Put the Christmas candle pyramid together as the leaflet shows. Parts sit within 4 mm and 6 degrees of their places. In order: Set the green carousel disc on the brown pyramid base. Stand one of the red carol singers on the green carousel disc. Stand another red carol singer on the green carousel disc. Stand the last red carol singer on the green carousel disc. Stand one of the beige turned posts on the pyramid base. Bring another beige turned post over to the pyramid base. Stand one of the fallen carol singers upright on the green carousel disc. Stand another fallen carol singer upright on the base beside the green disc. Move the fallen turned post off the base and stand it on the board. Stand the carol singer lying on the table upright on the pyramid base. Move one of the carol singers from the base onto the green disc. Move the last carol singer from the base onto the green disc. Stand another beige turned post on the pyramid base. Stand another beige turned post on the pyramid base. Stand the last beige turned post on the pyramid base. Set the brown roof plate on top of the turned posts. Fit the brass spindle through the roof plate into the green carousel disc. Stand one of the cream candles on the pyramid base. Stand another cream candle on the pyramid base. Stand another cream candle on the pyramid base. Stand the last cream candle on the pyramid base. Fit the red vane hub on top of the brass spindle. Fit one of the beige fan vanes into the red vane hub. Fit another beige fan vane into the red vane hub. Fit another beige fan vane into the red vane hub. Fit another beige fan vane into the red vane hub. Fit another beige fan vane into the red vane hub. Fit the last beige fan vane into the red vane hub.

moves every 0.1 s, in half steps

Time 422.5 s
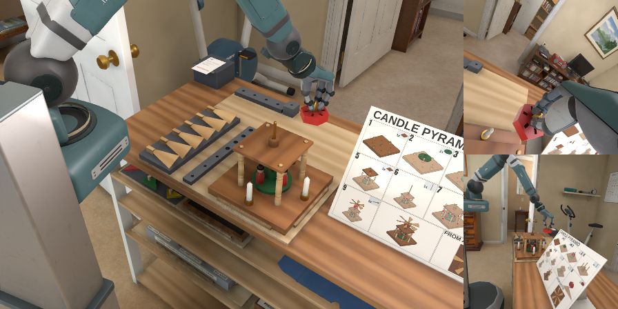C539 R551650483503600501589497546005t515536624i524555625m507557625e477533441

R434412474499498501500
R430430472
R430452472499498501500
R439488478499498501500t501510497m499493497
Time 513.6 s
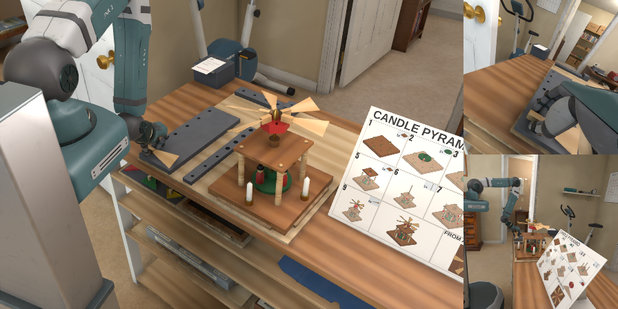C539 R440703505478595523562496578020t515530625i523564625m507565625e444570492

Rt500506500i500495500m500495500
Rt500506500i500495500m500494500
Rt500505500i500495500
Rt500501500i500498500m500495500
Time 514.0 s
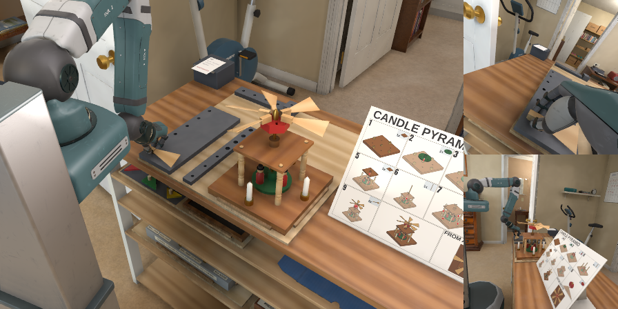C539 R440703505478595523562496578009t515535625i524559626m507560626e444570492

Rt501507498i500497499m499498499
Rt502513495i499495498m499496497
Rt502518493i499493497m499494496
hold
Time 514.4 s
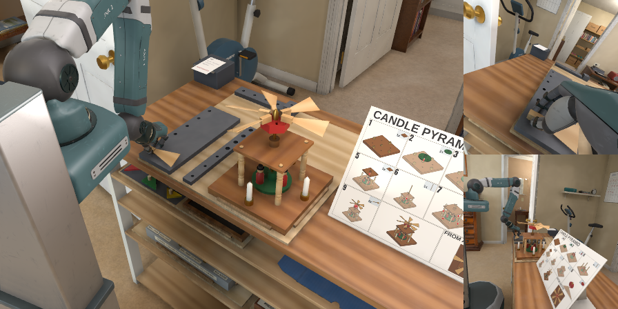C539 R440703505478595523562496578007t515537624i524559626m506560625e444570492

Ri498491497m499492497
hold
hold
R500488500
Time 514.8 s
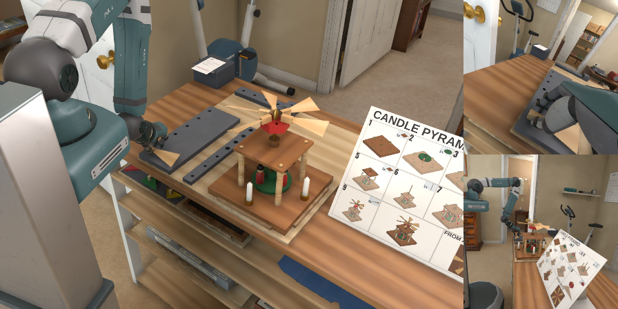C539 R440703505478595523562496578007t515537624i523559626m506559625e444570492

R500476500
R500460500t502514496i499492498m500494498
R503448500t501511497i499493498m500495498
R517434500500506500500
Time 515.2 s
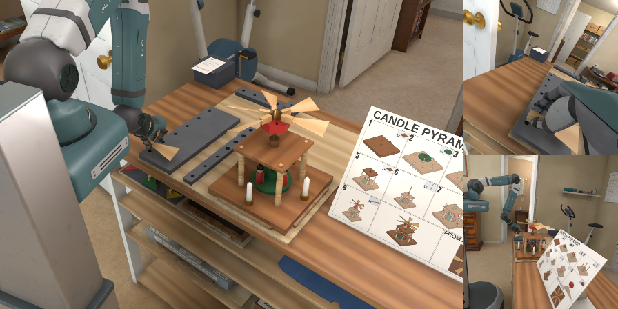C539 R440695505478595523562496578007t515536625i524558626m506559625e443562490

R535424498500510500500
R552414497500516500500
R566410497500518500500
R573408495500520500500t502513496
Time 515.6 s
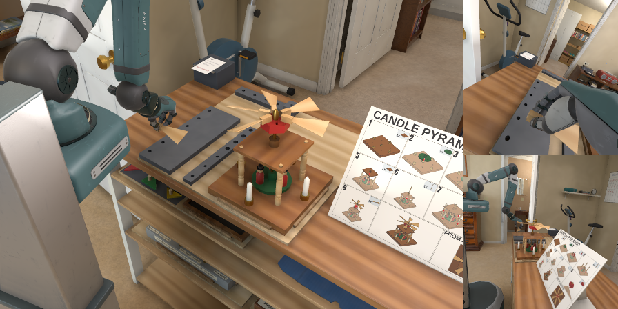C539 R450678505480595525570496571007t514536625i524558626m506559625e447543479

R576408495500520500500
R579408492500520500500
R580410488499520499500t502512496
R583414479499522499500
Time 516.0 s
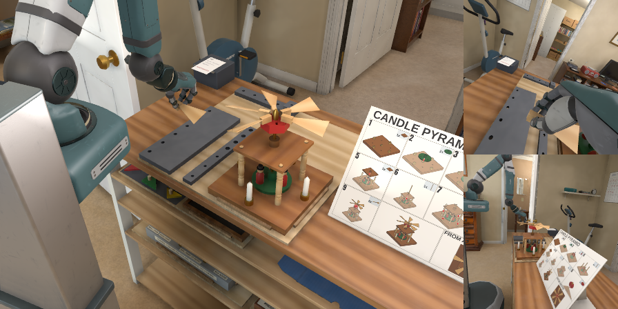C539 R466660503484595527580496560007t514536625i524558626m506559625e448524460

R584418472499522499500t502514495i499493497
R587424461499524499500t502515495i499492497m500493498
R588432451499526499500t502517494i499491497m500493497
R587442439500528500500
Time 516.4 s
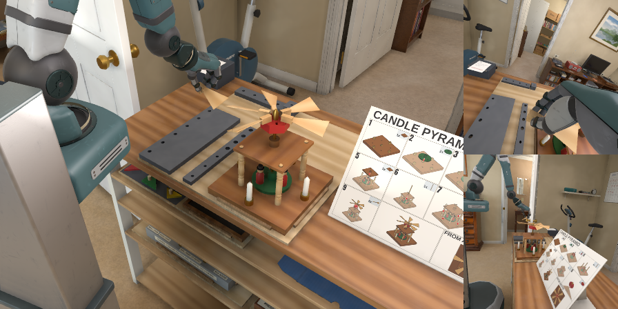C539 R483644496489595529589496546007t515537624i524558626m506559625e445513441

R587452431499530499500
R590462425499530499500
R593470422499530499500
R594480421499530499500
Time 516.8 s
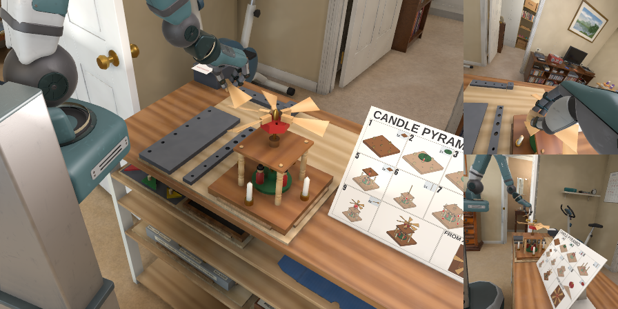C539 R501635482495595531596496527007t515537624i524558626m507559625e443510430

R597490421499530499500
R598502422499528499500
R595514425499526499500
R579536440499520499500
